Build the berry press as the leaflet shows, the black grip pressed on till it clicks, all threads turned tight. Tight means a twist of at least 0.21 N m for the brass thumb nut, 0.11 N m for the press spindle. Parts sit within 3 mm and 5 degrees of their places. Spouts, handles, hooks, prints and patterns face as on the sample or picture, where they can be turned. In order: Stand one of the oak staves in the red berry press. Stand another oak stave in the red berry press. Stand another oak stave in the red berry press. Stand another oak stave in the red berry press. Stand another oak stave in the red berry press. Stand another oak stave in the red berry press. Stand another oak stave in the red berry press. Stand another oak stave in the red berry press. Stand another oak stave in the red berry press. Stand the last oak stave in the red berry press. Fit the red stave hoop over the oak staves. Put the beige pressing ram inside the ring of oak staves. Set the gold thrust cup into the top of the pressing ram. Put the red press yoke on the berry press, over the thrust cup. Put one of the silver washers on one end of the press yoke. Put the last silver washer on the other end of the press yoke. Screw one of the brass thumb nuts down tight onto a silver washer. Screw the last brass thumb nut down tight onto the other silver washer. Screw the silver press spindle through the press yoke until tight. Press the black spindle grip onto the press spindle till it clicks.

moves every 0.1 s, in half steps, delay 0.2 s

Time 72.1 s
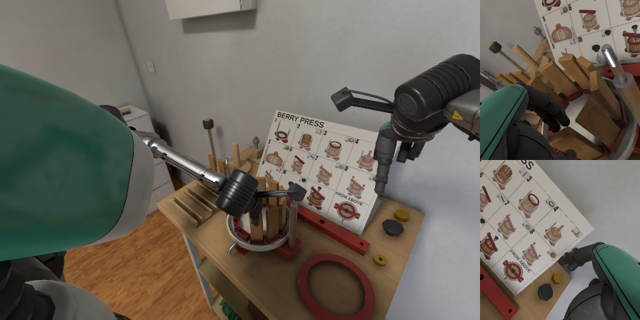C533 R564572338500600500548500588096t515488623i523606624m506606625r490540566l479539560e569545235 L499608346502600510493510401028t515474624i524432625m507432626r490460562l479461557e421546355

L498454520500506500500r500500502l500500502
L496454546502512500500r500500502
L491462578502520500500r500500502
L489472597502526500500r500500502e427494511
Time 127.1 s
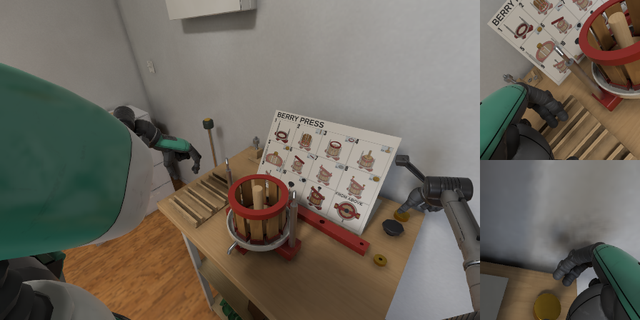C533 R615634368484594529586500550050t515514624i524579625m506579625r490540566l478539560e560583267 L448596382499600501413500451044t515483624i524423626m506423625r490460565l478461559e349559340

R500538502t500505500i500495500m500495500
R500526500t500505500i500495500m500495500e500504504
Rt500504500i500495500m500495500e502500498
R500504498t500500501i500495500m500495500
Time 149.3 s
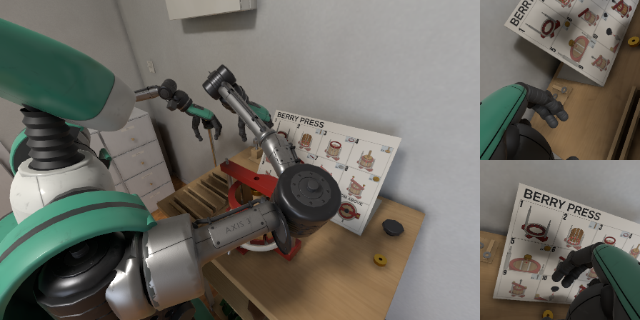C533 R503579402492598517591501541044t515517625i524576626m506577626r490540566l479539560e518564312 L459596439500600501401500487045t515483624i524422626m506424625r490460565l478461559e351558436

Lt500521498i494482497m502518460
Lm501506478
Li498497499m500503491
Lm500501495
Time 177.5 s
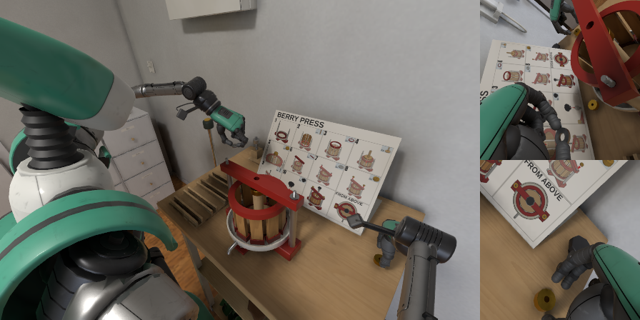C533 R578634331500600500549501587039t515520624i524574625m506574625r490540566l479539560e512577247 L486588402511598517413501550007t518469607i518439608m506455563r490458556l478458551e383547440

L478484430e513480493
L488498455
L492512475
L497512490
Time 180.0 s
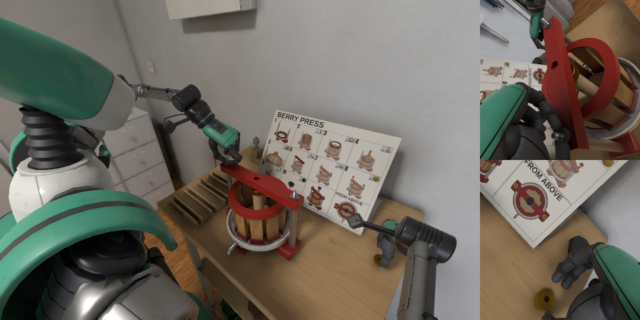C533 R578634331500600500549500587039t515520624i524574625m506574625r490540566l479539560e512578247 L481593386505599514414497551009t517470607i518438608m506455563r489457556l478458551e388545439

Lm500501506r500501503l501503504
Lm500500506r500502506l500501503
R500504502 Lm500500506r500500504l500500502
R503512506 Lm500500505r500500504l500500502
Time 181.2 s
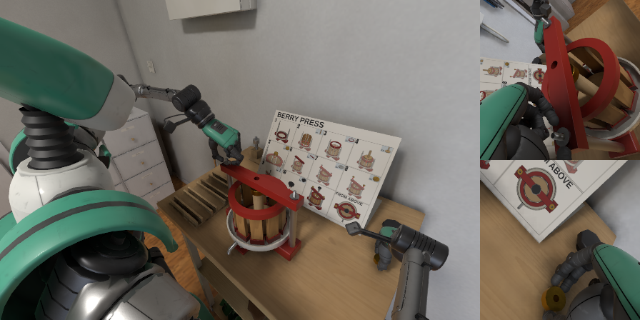C533 R579641332500600500549501587028t515525624i524569625m506568625r490540566l479539560e513581250 L481593386505599514414497551016t517475607i517432608m506456574r490460566l479460558e388545439

Rt500501500i500496500m500495500
Rt500502500i500499500m500499500l500500499
Rt500508498i500498499m500498498r500500499l500500498
Rt501513497i499496499m500496498r500500497l501500497
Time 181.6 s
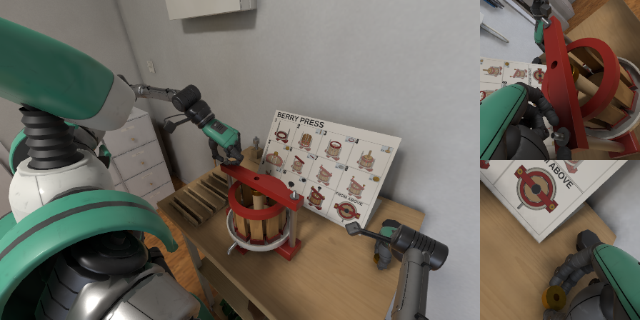C533 R579641332500600500549500587024t515526625i524566625m506564626r490540566l478539560e513581250 L481593386505599514414497551016t517475607i517432608m506456574r490460566l478461559e388545439

Rt501514496i499495498m500495497
Ri499493499m500493498r500500497l501501497
Ri499493498r500500497
Rr500500497l500500498
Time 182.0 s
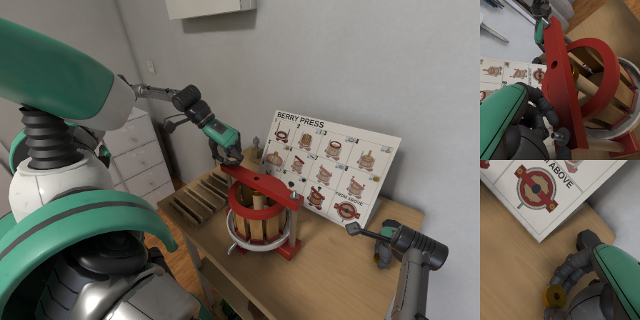C533 R579642332500600500549501587021t515529624i524566625m507564625r490540563l479539557e513581250 L481593386505599514414497551016t517475607i517432608m506456574r490460566l478461559e388545439

Rr500500497l500500498
hold
R498498500r500501497l500501498 L500496500
R496486502 L500482500
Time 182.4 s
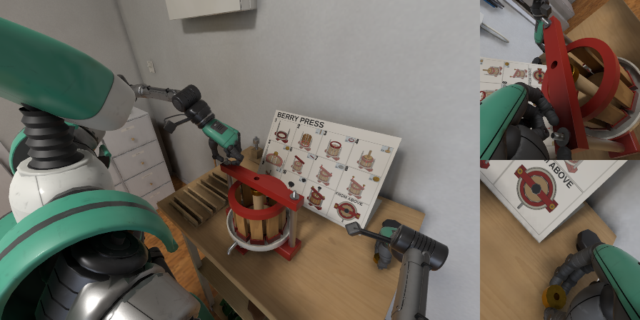C533 R579642332500600500549501587021t515529624i524566625m507564625r490540559l479540554e513581250 L481593386505599514414497551016t517475607i517432608m506456574r490460566l478461559e388545439

R491470505500496500500 L500466502
R474454518500488500500r500501499l500501498 L500464520500496500500e488484497
R453444532500480500500 L502472544498488502500
R434436544500472500500 L505482577494478501500
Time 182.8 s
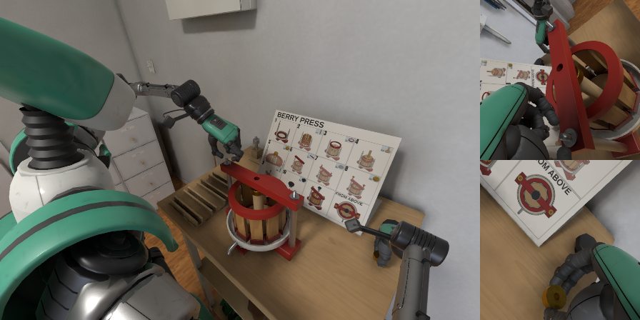C533 R576635335500600500545500590021t515529624i524566625m507564625r490541557l478541552e513579249 L482588388504599514413497549016t517475607i517432608m506456574r490460566l478461559e387543438

R425434547500468500500r499501499 L507488601492472501500
R423432549500464500500 L508494615490466501500
R423432549500462500500 L505500617490464501500
R421436549500460502500e514492519 L506512615490462501500
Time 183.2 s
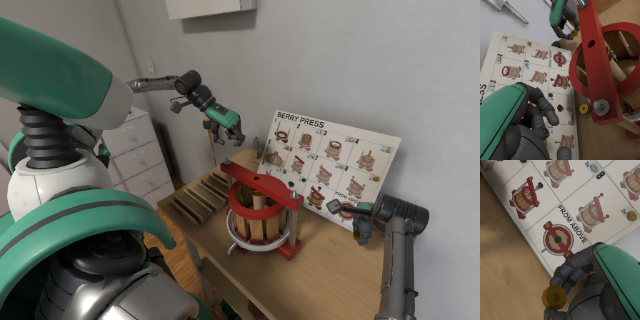C533 R563624343501600499526500596021t515529624i524566625m507564625r490542556l478542551e513577249 L483586406501600509406498533016t517475607i517432608m506456574r490460566l478461559e381545439

R424438545500460502500 L504522611492464501500e480512504
R426440543500460500500 L503536597494468501500e482510502
R428438544502460500500 L503536579496476500500
R426442542500460502500 L501538552496484500500
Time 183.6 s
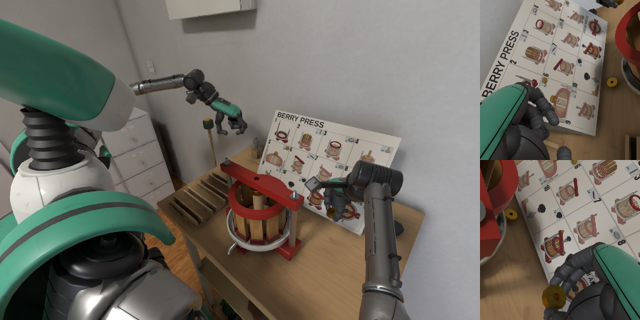C533 R547611352501600499499501600021t515529624i524566625m507564625r490542556l478542551e516576254 L484590428499600503400499509016t517475607i517432608m506456574r490460566l478461559e377548440

R428442540500460502500 L501528530498490500500
R428446540500460500500 L501516512
R426446538500462500500
R424446537500462502500
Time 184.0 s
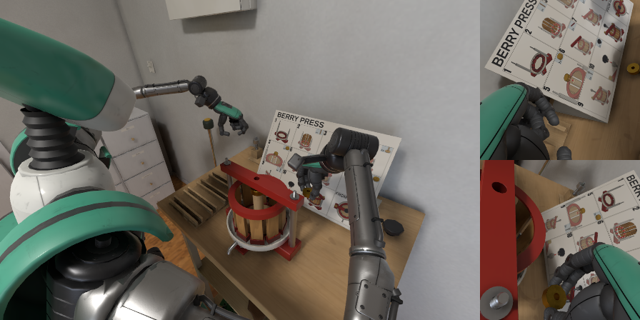C533 R533600361501600500471500596021t515529624i524566625m507564625r490542556l478542551e519576263 L484596435499600500400499501016t517475607i517432608m506456574r490460566l478461559e376551441

R422446539500460502500
R420450541500460500500
R416450541500460500500
R412452540500462500500e505482573
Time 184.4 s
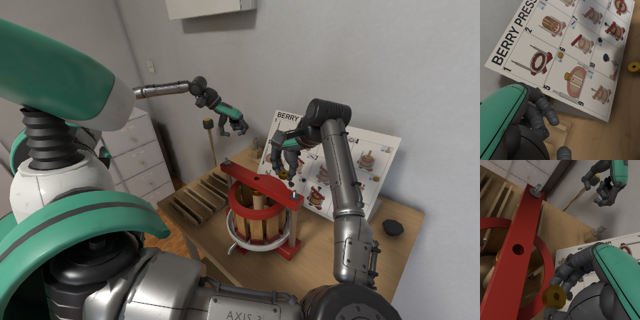C533 R517589369500600500446501584021t515529624i524566625m507564625r490542556l478542551e522575276 L484596435499600501400499501016t517475607i517432608m506456574r490460566l478461559e376551441

R408454542500462502500e501480576
R404462544500462500500e497482580 L498500500
R402470543500464500500
R408482540500470500500
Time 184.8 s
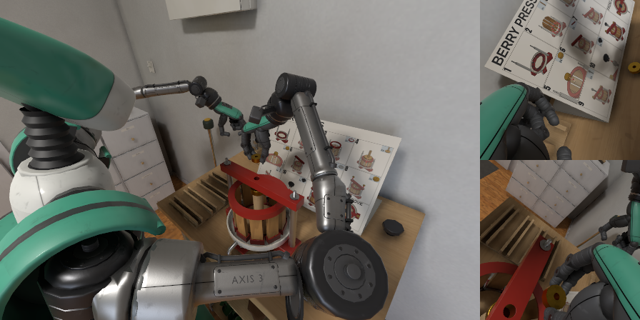C533 R499580378501600500425501566021t515529624i524566625m507564625r490542556l478542551e522571292 L484596435499600501400499501016t517475607i517432608m506456574r490460566l478461559e376550440

R423494533500476502500
R446508521500484502500
R469516509502490500500
R488514503502494500500
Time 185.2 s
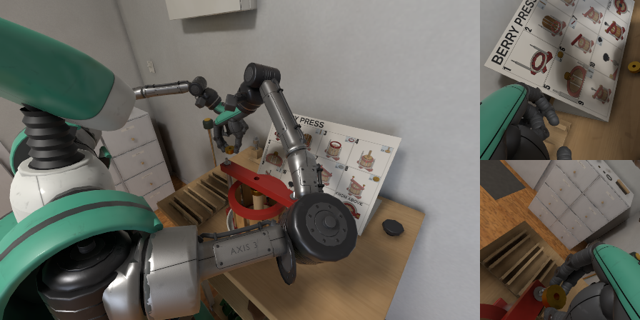C533 R483579385500600499414501552021t515529624i524566625m507564625r490542556l478542551e520571305 L484596435499600501400499501016t517475607i517432608m506456574r490460566l478461559e376551441

hold
hold
hold
R500500500
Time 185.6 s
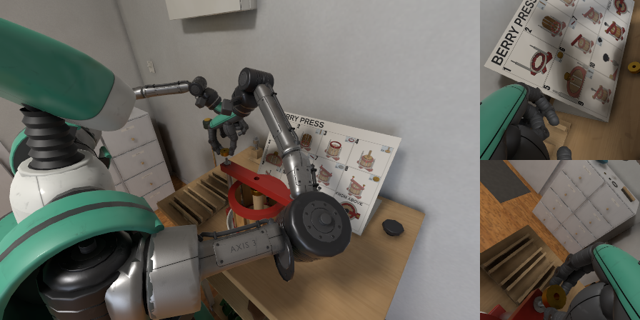C533 R481580385500600500413500549021t515529624i524566625m507564625r490542556l478542551e520572305 L484596435499600501400499501016t517475607i517432608m506456574r490460566l478461559e376551441

R502506500
R502510500
R502510500
R500508500
R500508500
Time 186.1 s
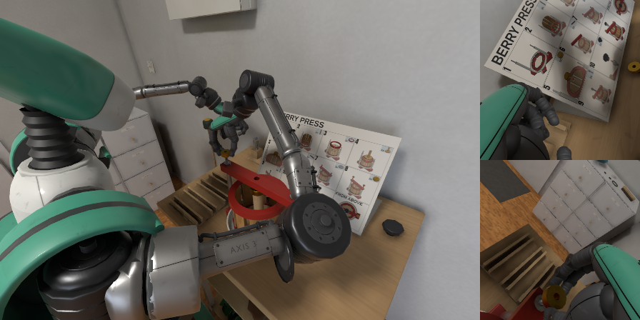C533 R482582385500600500413500549021t515529624i524566625m507564625r490542556l478542551e520573305 L484596435499600501400499501016t517475607i517432608m506456574r490460566l478461559e376551441

R500508498
R500508498
R500508500
R500508500
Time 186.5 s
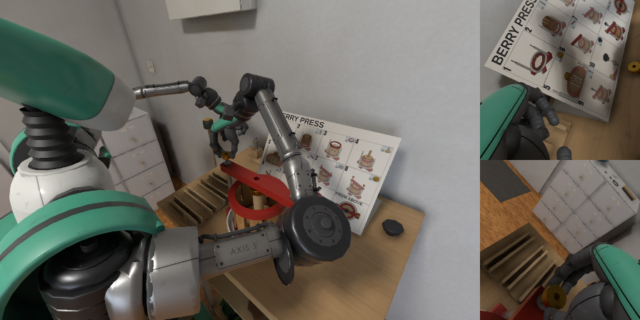C533 R482584385500600500413500549021t515529624i524566625m507564625r490542556l478542551e520574304 L484596435499600501400499501016t517475607i517432608m506456574r490460566l478461559e376551441

R500506500
R500506500
R500506500
R500506500
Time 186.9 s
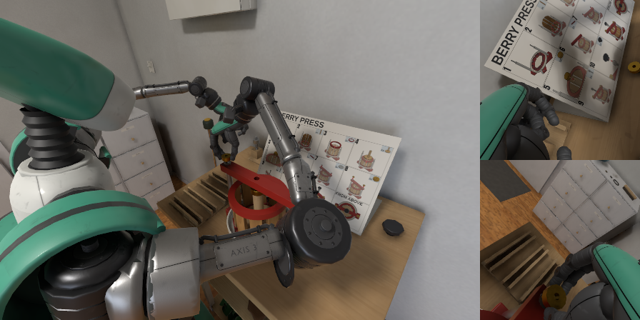C533 R482586385500600500413500549021t515529624i524566625m507564625r490542556l478542551e520575304 L484596435499600501400499501016t517475607i517432608m506456574r490460566l478461559e376551441

R500504498
hold
hold
R502502500500546500500t502515496i499492498m499491496r500501500e511492463
R502502500500594500500t503526491i498486496m499486494l500500501
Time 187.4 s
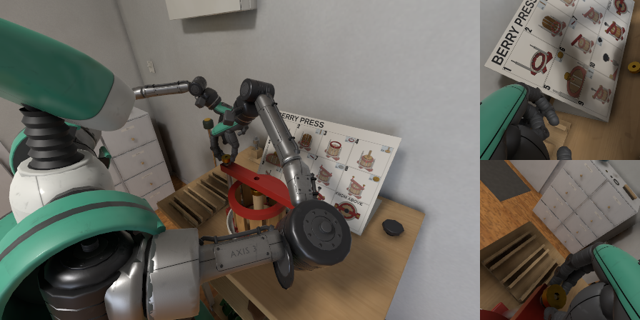C533 R481586385500600500413500549021t515529624i524566625m507564625r490542556l478542551e520575304 L484596435499600501400499501016t517475607i517432608m506456574r490460566l478461559e376551441

R504500500502618500500t504534485i498483494m499483492
R502500500502620500500t503526490i498487496m499488494
R502500502502620500500t501509498i499496499m500496499l500500499
R498500502502614500500t500499500i499501500m500501500
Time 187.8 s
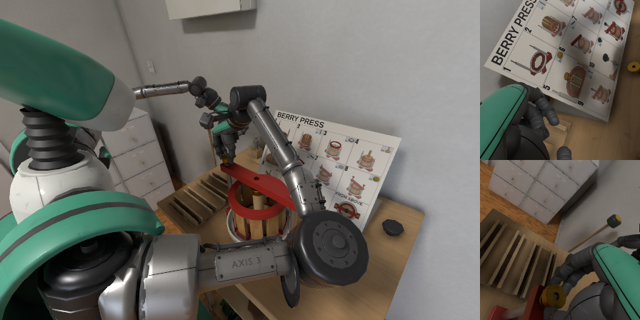C533 R482586385501600500457500590019t516530624i524565625m507562625r490543556l478542551e522571293 L484596435499600501400499501016t517475607i517432608m506456574r490460566l478461559e376551441

R476498496500574502500t500499500i500502500m500502500
R461498488500530502500t500499500i500503500m500503500
R500498482498500502500t501499500i500503500m500502500
R552500483498488500500t500497500m500498499
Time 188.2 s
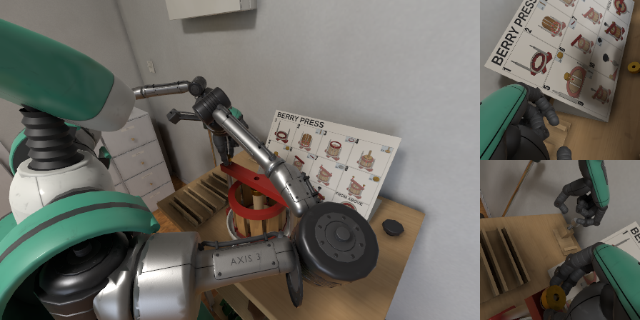C533 R480586385500600500520500598025t515527624i524567625m506567626r490543556l478542551e522567296 L484596435499600501400499501016t517475607i517432608m506456574r490460566l478461559e376551441

R560500507498486500500m500495498
R525500536500484500500i499497500 L502498496
R468500541500484500500i500498500m500502500r500499502l501499502
R432500520500484500500i500500501r500497504l501499503
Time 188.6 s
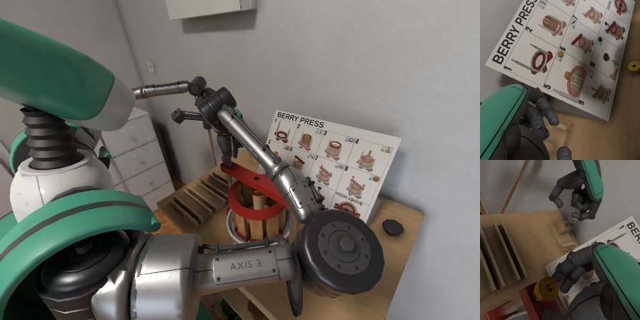C533 R486586384500600500513500599029t515525624i524570625m507567625r490543556l478542551e523568293 L484596435499600501400499501016t517475607i517432608m506456574r490460566l478461559e376551441

R436498480500484500500i500501500e499494506
R466498457500484500500t511508500m500501500r500498503
R529498463500486500500t506507499r500500503l500500502
R573502489500486502500t501501500m500501500r500501503
